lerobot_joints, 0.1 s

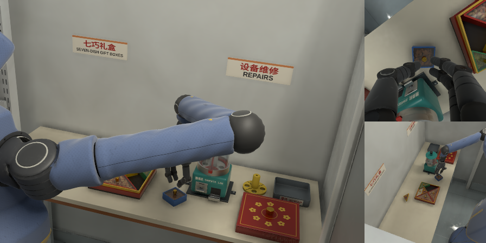R joints 116 59 -122 114 -70 9 79, 689 -378 101, 5 10 -99, 43 90 11, 21, tips 0 -22 177, 15 21 178, -15 21 178. Torso joints 645. Base. Camera -620 -935 1012, 84 36 -41, 42 -90 8
{"j1.pos": 116.1, "j2.pos": 58.7, "j3.pos": -121.6, "j4.pos": 114.4, "j5.pos": -70.2, "j6.pos": 9.3, "j7.pos": 79.4, "grip.pos": 14, "thumb_x.pos": 0.0, "thumb_y.pos": -22.1, "thumb_z.pos": 176.6, "index_x.pos": 15.2, "index_y.pos": 21.0, "index_z.pos": 178.0, "middle_x.pos": -15.2, "middle_y.pos": 21.0, "middle_z.pos": 178.3, "t1.pos": 645.1, "forward.pos": 0.0, "left.pos": 0.0, "turn_left.pos": 0.0}

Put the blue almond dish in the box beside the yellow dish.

{"j1.pos": 116.0, "j2.pos": 58.6, "j3.pos": -121.8, "j4.pos": 114.2, "j5.pos": -70.1, "j6.pos": 9.1, "j7.pos": 78.7, "grip.pos": 14, "thumb_x.pos": 0.0, "thumb_y.pos": -22.0, "thumb_z.pos": 176.7, "index_x.pos": 15.2, "index_y.pos": 20.8, "index_z.pos": 178.2, "middle_x.pos": -15.2, "middle_y.pos": 21.6, "middle_z.pos": 178.2, "t1.pos": 645.1, "forward.pos": 0.0, "left.pos": 0.0, "turn_left.pos": 0.0}
